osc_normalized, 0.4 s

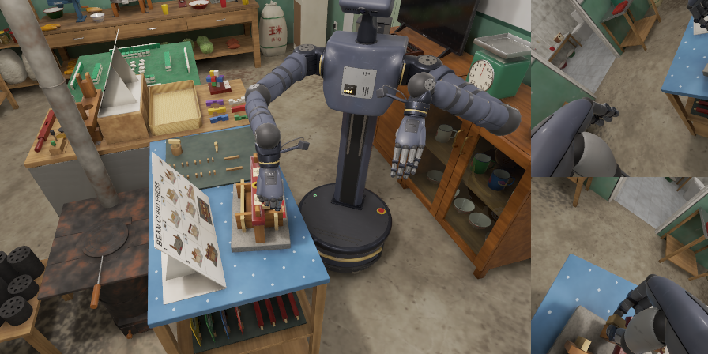R 710 -116 192, -19 -8 -98, 89 40 -21, 2, tips 16 35 124, 16 59 125, 7 45 63, -10 43 56, -22 42 51. L 520 200 297, 0 0 -100, -100 0 0, 96, tips 15 12 123, 21 -106 124, 4 -106 125, -13 -107 122, -28 -104 102. Base. Camera 1402 176 957, -68 -32 -65, -38 92 -5

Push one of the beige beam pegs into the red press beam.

[0.018, 0.009, -0.048, -0.002, 0.013, 0.027, 1.00, 0.000, 0.000, 0.000, 0.000, 0.000, 0.000, 0.000, 0.000, 0.000, 0.000, 0.000, 0.000, 0.000, 0.000, 0.000, 0.000, 0.000, 0.000, 0.000, 0.000, 0.000, -1.00, 0.000, 0.000, 0.000, 0.000, 0.000, 0.000, 0.000, 0.000, 0.000, 0.000, 0.000, 0.000, 0.000, 0.000, 0.000, 0.000, 0.000, 0.000]
